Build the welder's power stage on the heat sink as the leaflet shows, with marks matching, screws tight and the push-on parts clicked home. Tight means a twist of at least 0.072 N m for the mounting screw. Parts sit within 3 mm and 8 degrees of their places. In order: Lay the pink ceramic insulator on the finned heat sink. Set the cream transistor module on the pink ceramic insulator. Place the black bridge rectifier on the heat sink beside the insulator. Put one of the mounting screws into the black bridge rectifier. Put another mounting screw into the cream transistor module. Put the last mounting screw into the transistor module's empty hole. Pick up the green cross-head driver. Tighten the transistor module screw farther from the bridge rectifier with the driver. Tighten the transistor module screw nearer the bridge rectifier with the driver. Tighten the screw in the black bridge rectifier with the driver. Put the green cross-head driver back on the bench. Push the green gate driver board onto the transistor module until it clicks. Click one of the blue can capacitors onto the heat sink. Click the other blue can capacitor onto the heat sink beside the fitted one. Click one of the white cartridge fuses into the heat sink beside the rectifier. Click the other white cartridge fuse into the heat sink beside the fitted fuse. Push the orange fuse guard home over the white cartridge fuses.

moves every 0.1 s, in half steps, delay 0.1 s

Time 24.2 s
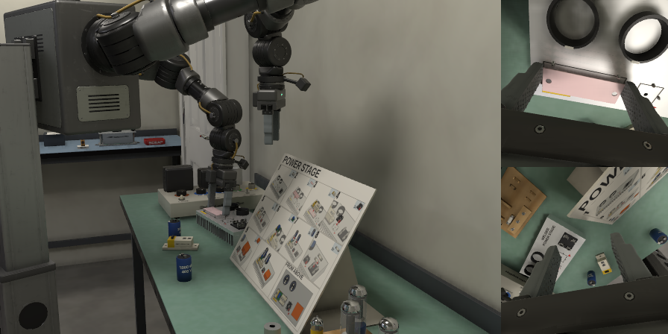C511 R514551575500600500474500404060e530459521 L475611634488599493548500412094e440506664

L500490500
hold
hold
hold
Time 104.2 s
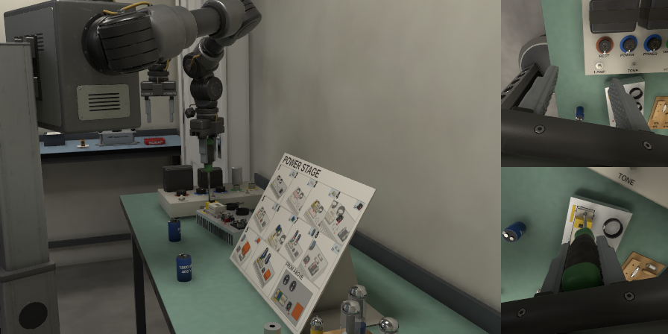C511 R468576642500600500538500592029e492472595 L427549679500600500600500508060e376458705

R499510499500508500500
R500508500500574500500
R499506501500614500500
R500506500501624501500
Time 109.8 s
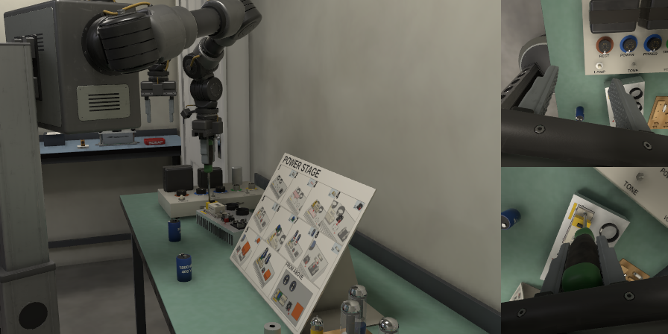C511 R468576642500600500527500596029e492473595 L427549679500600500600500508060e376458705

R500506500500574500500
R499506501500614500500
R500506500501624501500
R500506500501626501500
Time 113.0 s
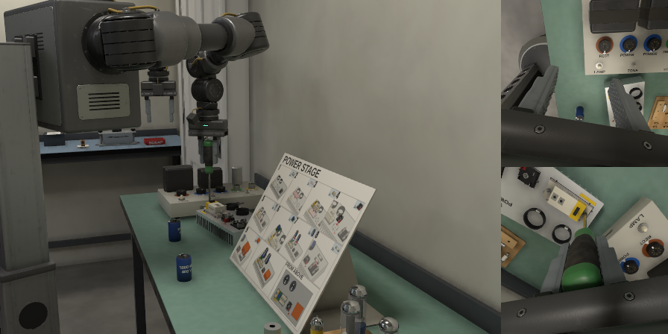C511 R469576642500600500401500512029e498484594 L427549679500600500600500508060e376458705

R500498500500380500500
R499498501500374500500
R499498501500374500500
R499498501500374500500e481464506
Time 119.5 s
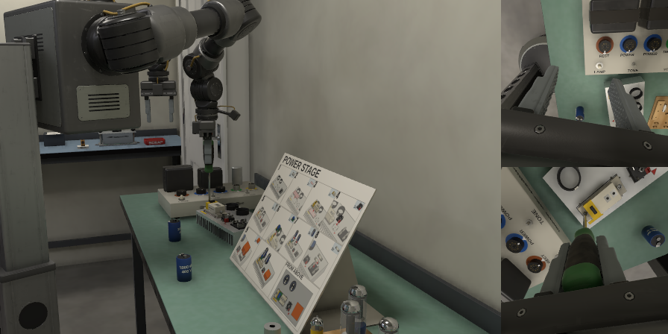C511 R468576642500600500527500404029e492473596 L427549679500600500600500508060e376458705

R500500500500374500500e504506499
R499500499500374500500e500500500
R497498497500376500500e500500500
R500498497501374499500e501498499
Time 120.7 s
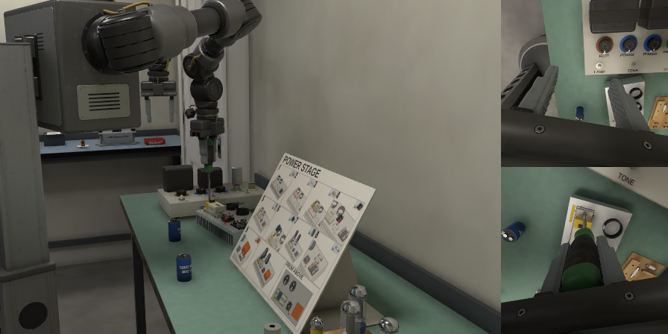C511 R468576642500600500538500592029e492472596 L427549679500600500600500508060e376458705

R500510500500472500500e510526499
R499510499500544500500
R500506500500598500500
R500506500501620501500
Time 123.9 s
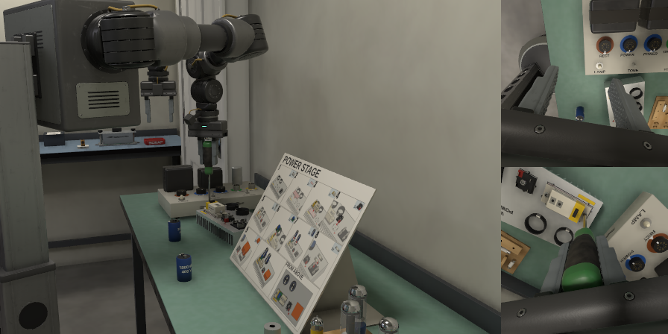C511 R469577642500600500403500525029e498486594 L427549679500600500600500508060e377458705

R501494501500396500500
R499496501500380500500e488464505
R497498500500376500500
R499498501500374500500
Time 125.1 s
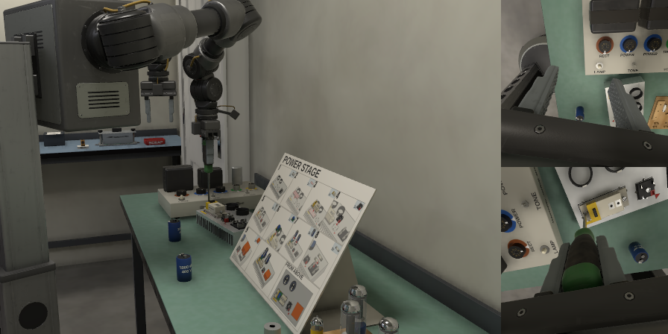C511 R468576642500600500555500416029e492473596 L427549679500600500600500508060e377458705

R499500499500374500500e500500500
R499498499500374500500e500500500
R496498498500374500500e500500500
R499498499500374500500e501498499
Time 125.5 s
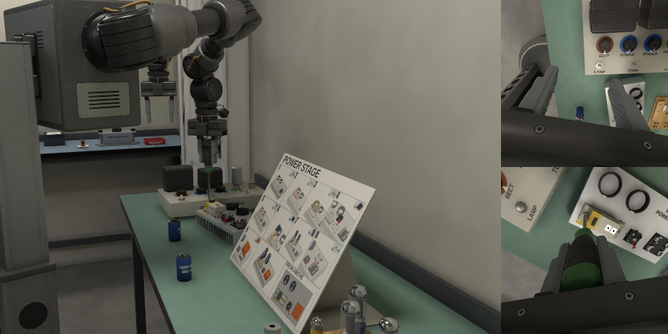C511 R468576642500600500599500484029e492473596 L427549679500600500600500508060e377458706

R500500497500374500500e500500500
R501500499500374500500e501500499
R501500499500374500500e500500500
R500500497500374500500e500498500
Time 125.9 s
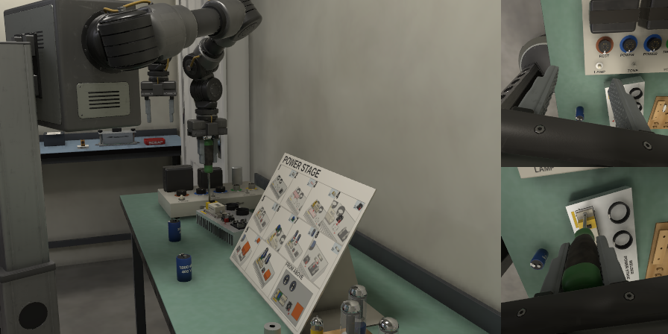C511 R468576642500600500578500563029e492473596 L427549679500600500600500508060e377458705

R500500497500378500500e504504499
R501504499500402500500
R500510500500438500500e506520500
R500510500500508500500e510532499
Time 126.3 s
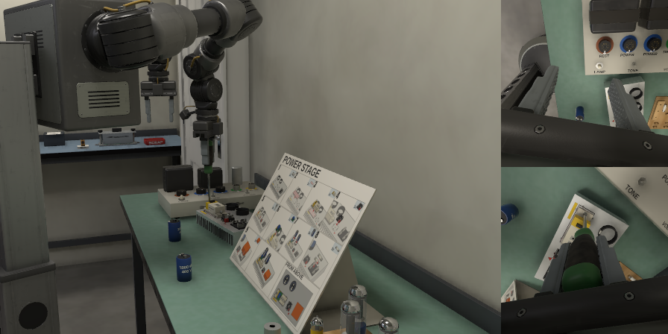C511 R468577642500600500523500597029e493474596 L427549679500600500600500508060e377458706

R500508500500576500500e517542495
R500506500501618501500
R500506500501630501500
R500506500501632501500e510530496
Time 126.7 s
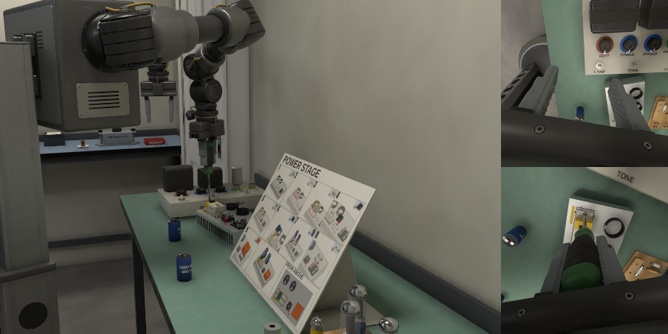C511 R468577642501600500575499566029e496481595 L427549679500600500600500508060e377458705

R500506500501630501500
R501506501501630501500
R501506501501632501500e506518497
R501506501500632503500e500506500
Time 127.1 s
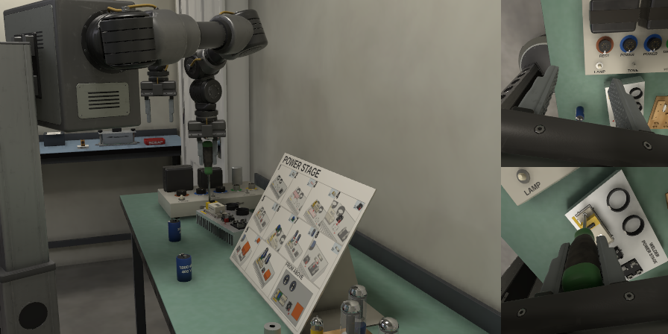C511 R468577642501600500600499498029e497484594 L427549679500600500600500508060e377458705

R501506501501632501500e500500500
R499506501500630500500e499500501
R500506503500630500500e499508501
R501506501500632500500e499506501
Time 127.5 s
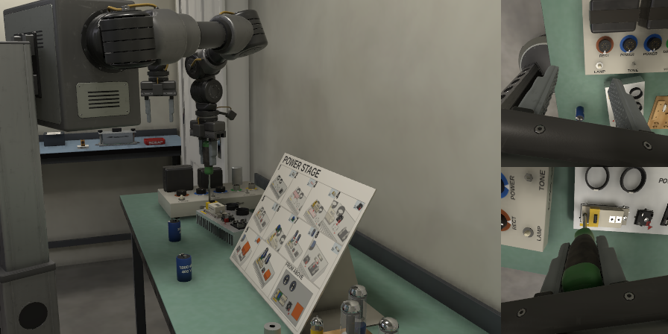C511 R468577642501600500564500423029e497484594 L427549679500600500600500508060e377458706

R501506501501632501500e507508496
R503506500501632501500e503500497
R501506499501632501500e503506497
R501506499501630501500e503504497
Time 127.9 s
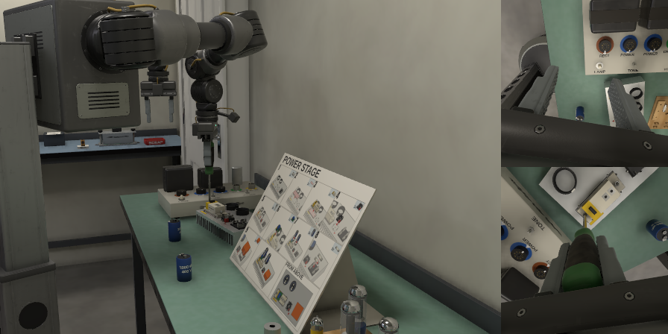C511 R468577642500600500484500401029e497485594 L427549679500600500600500508060e377458705

R500506500500624500500
R500506500500584500500
R500506500500542500500
hold
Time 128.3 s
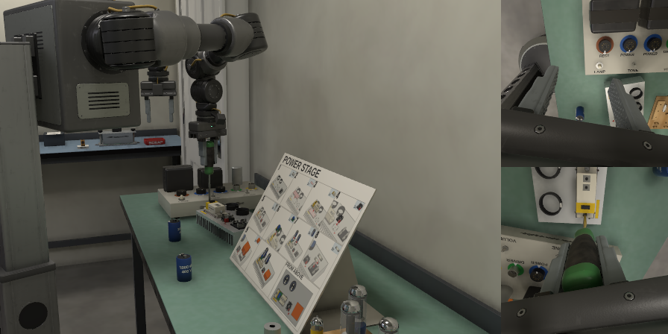C511 R468577642501600500427500432029e497486594 L427549679500600500600500508060e377458705

hold
hold
R500502500501488501500
R501496499501472501500
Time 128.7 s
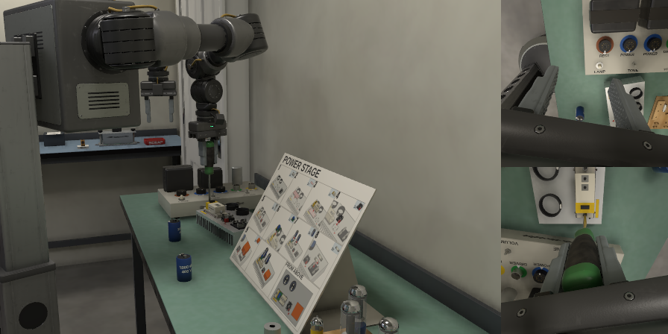C511 R468577642501600500427500431029e497486594 L427549679500600500600500508060e377458705

R501482499500458500500e497472500
R501466499500448500500e494454500
R500456497500424500500
R500456494500400500500
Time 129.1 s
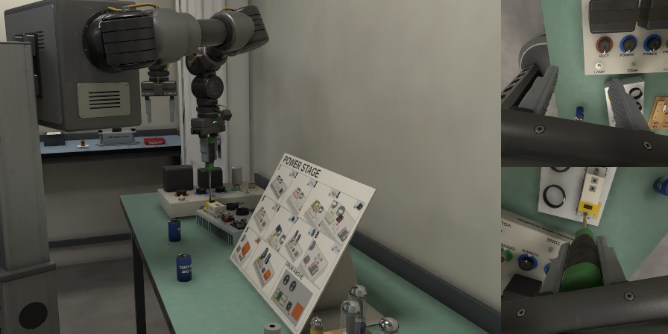C511 R469574642500600500449500414029e497482594 L427549679500600500600500508060e377458705

R505460490500382500500
R508466485500374500500
R509472481500370500500
R511478476500370500500e499446484
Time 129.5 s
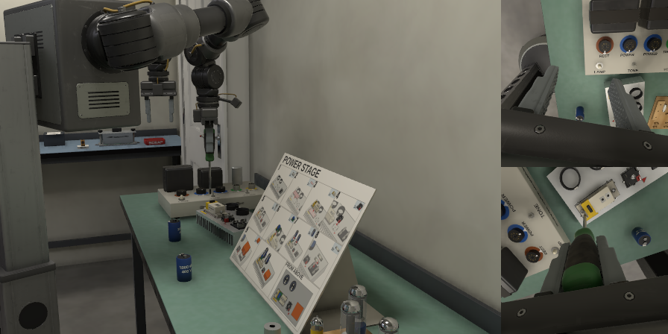C511 R470566640500600500525500403029e497472592 L427549679500600500600500508060e377458705

R513484475500372500500
R516490472500372500500
R514498471500372500500
R514502471500370500500
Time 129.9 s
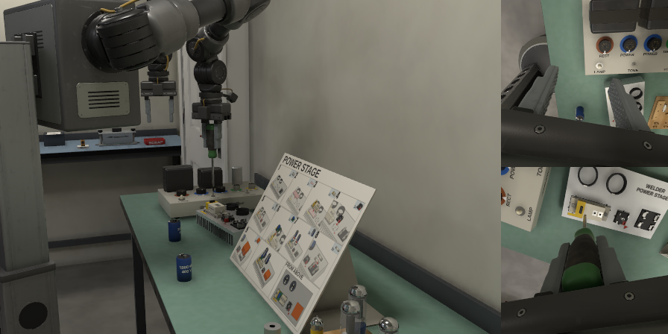C511 R472564635500600500589500455029e497462589 L427549679500600500600500508060e377458706

R514504471500372500500e496468487
R514506471500372500500e493468490
R514510471500372500500e503482489
R514514471500372500500e515498487
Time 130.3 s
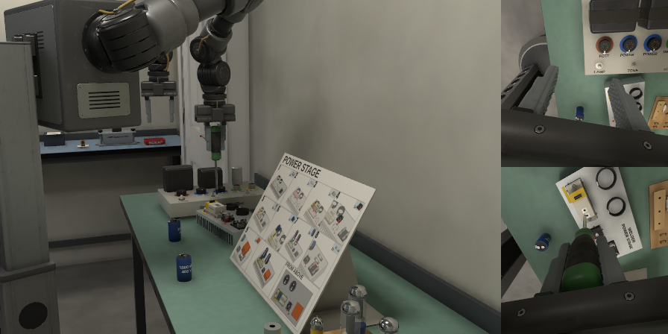C511 R475565629500600500588500548029e497456586 L427549679500600500600500508060e377458706

R514522471500376500500e518510490
R513528475500384500500e520522493
R509532483500410500500e516526499
R505532493500440500500
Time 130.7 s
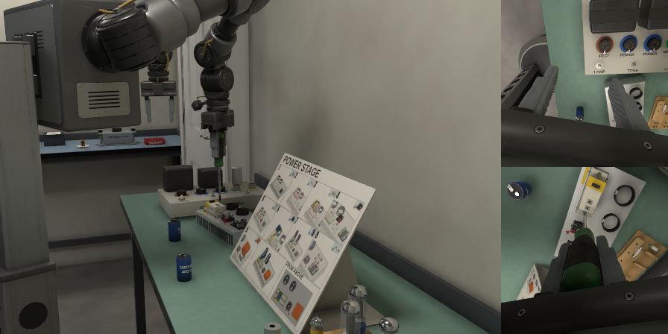C511 R478570624500600500532500595029e501459584 L427549679500600500600500508060e377458706

R500522497500468500500
hold
hold
R500498500
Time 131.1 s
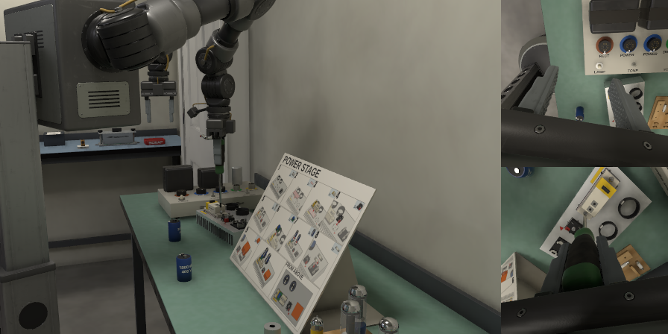C511 R478573624500600500518500598029e501461585 L427549679500600500600500508060e377458706

hold
R500502500
R500510500
R501518499
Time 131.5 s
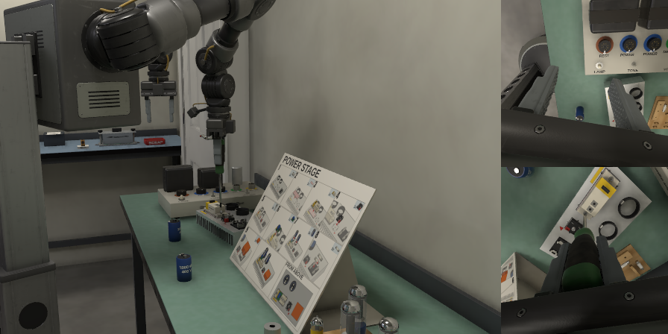C511 R478573624500600500519500598029e501461585 L427549679500600500600500508060e377458706

R501520499e507524502
R501516499500526500500e520538495
R500510500500572500500
R500506500500612500500
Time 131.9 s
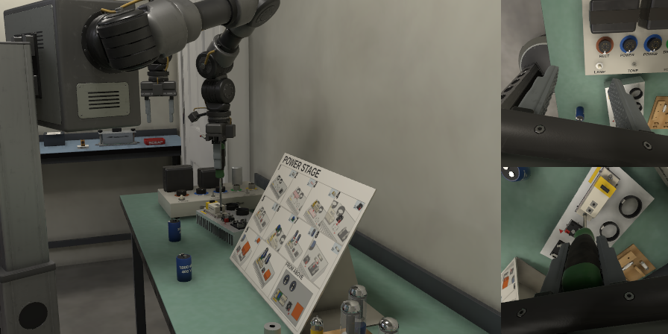C511 R478576624500600500537500593029e504467585 L427549679500600500600500508060e377458706

R500506500500630500500
R500506500500634500500
R501506501500634500500
R501506501501634501500e513530494
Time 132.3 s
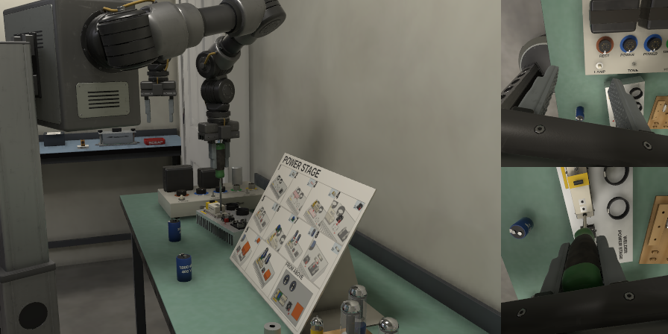C511 R478576625501600500591499542029e507471583 L427549679500600500600500508060e377458706

R501506501501634501500
R500506500500634500500
R501506501500634500500e510528496
R501506501500634500500e507518496
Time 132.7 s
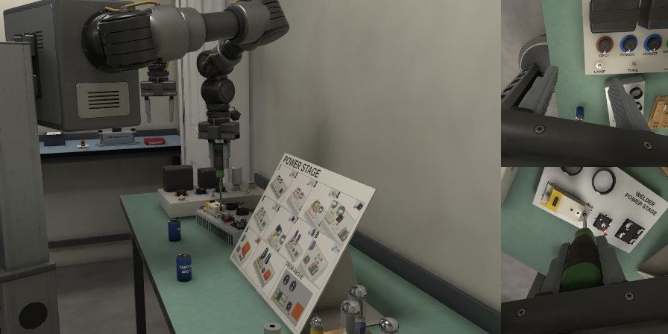C511 R478577625501600500585499447029e510478582 L427549679500600500600500508060e377458706

R503506500501634501500
R501506499500634500500
R501506499500634500500e510528493
R503506500500634500500e507518496
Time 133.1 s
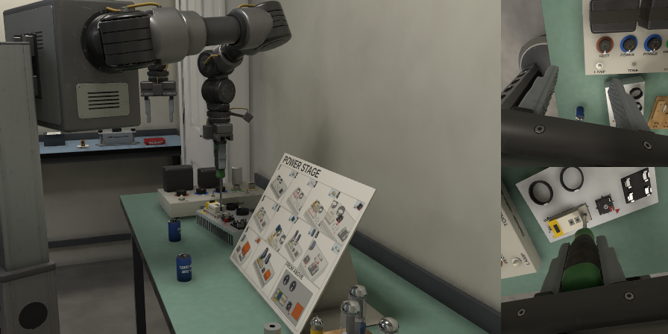C511 R478577625500600500513500401029e511482581 L427549679500600500600500508060e377458705

R501506499500634500500e500504500
R501506499500636500500e500498500
R501506499500636500500
R501506499500634500500e499498501
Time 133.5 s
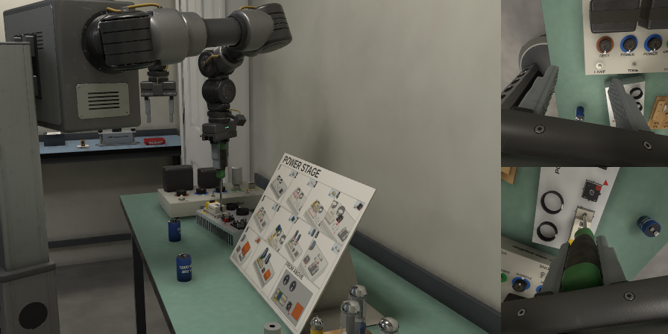C511 R478577625500600500431500427029e512482581 L427549679500600500600500508060e377458705

R501506499500634500500
R501506499500634500500e500508500
R501506499500634500500e500502500
R501506499500608500500
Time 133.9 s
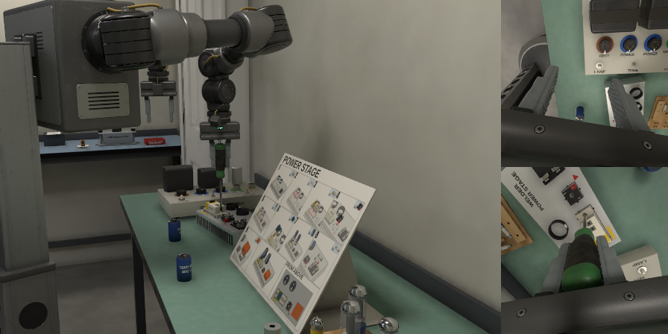C511 R478577624500600500400500507029e512483580 L427549679500600500600500508060e377458705

R501506499500560500500
hold
R501506499500504500500
hold
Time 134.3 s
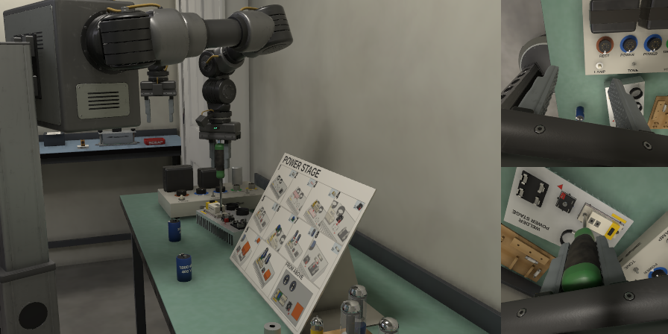C511 R478577624500600500406500533029e512483580 L427549679500600500600500508060e377458705

hold
R500498500500480500500
R500492500500456500500e494476503
R501490501500420500500
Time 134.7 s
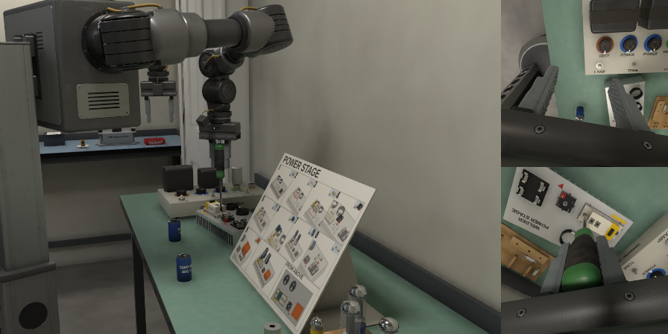C511 R478577624500600500404500526029e512483580 L427549679500600500600500508060e377458705

R500492500500396497500
R499496501501380499500
R499500501500374500500e488472508
R499500501500374500500
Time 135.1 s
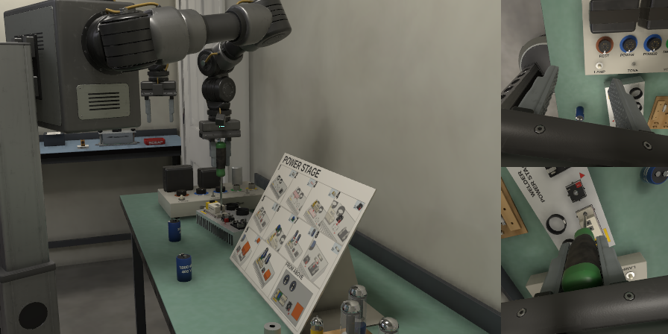C511 R478575625500600500414500450029e510476581 L427549679500600500600500508060e377458705

R500500500499374499500
R500500500500374500500
R500498500500374500500e485472508
R497498500500376500500
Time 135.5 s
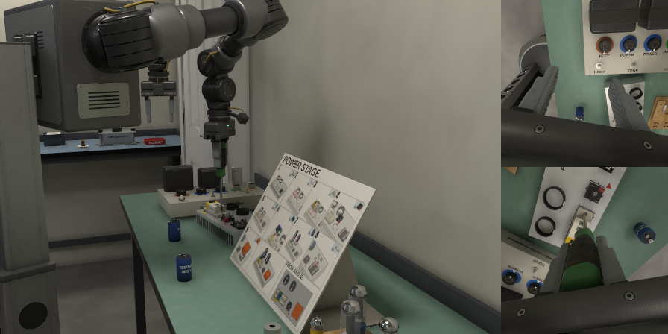C511 R478576625500600500479500402029e508472583 L427549679500600500600500508060e377458705

R497498500501376499500
R499500499500374500500e481474509
R500500500500374500500
R499498499500374500500
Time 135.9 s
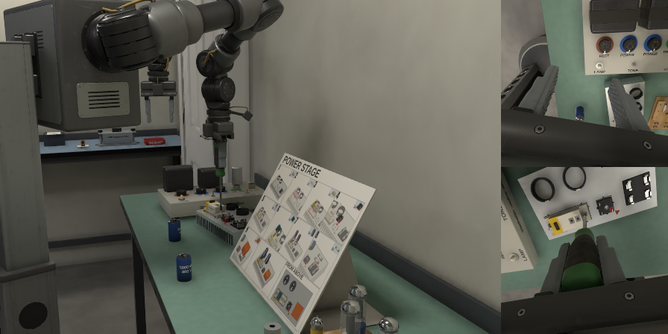C511 R478576625500600500558500419029e504466585 L427549679500600500600500508060e377458705

R499498499500374500500
R500498497500374500500e493490504
R499500499500374500500
R500500500500374500500e500500500
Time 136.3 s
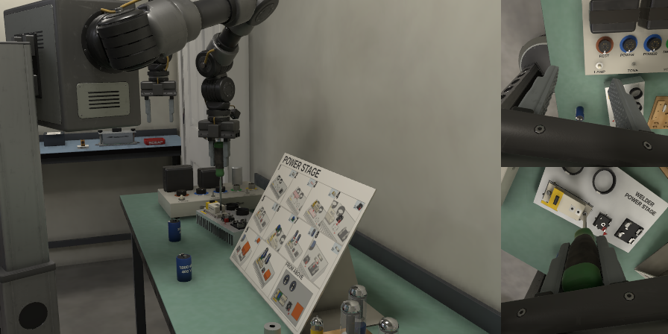C511 R478575625500600500599500488029e502464585 L427549679500600500600500508060e377458706

R501500499500374500500
R501498499500374500500e509508495
R500498497500374500500
R499500499500374500500e506506497
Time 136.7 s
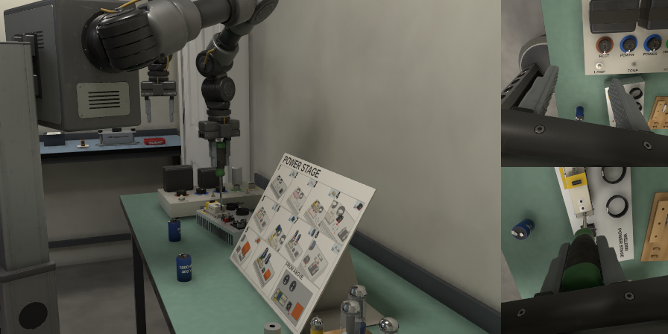C511 R478575624500600500575500566029e502464585 L427549679500600500600500508060e377458706

R501500499500378500500
R500506500500400500500
R501510499500436500500e506514500
R499512499500508500500e523538493
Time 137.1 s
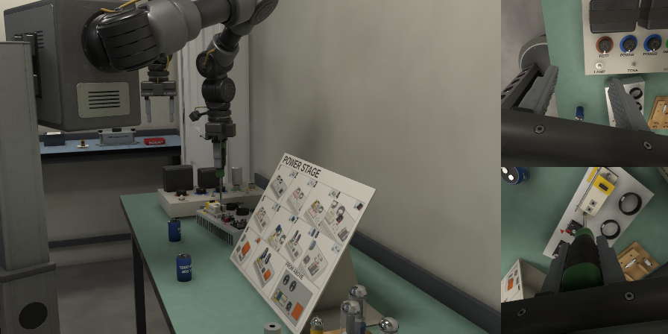C511 R478576624500600500519500598029e502464586 L427549679500600500600500508060e377458706

R500508500500574500500e526540490
R500506500500614500500
R500506500501624501500
R500506500501626501500
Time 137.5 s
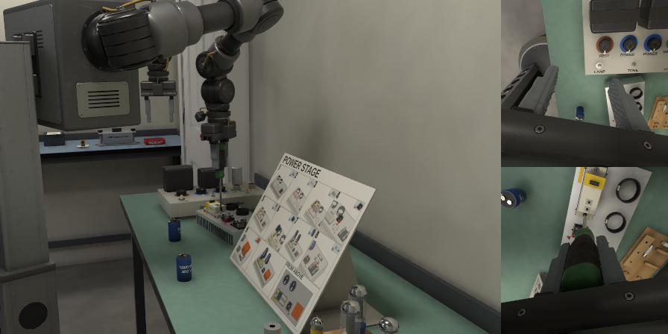C511 R478577624500600500570500571029e506471584 L427549679500600500600500508060e377458706

R500506500500628500500
R500506500500628500500
R500506500500628500500e513530494
R501506501501626501500
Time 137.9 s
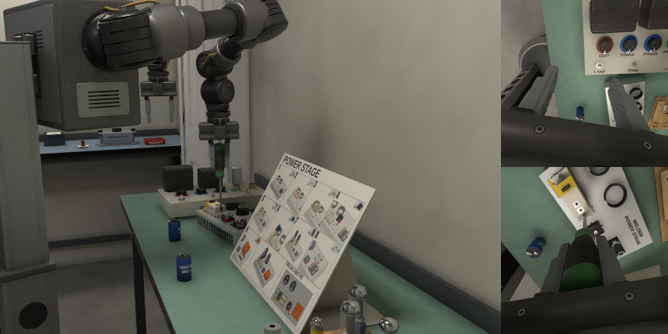C511 R478577625501600500600499497029e509476583 L427549679500600500600500508060e377458706

R501506501501628501500e509522495
R501506501501628501500e504514496
R500506500500628500500
R500506500500626500500
